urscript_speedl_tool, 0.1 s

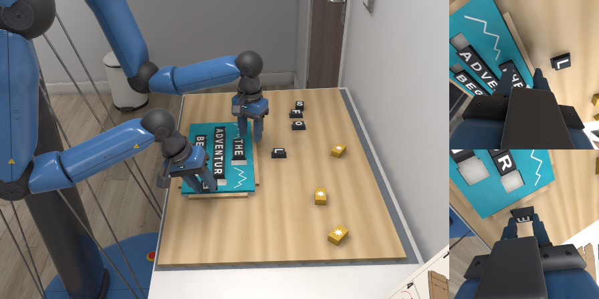R -92 728 821, 37 92 12, 91 -33 -26, 33. L 33 741 1054, -1 100 -1, 81 0 -58, 41. Base. Camera 1590, -3 60 80, 100 6 0

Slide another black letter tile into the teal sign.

speedl(in_tool([0.039, -0.009, 0.013, 0.24, 0.08, 1.90]), a=5) # right
rq_move(190) # right
speedl(in_tool([0.291, -0.031, 0.001, -0.02, -0.02, 1.11]), a=5) # left
rq_move(144) # left
set_base([0.000, 0.000, 0.00])
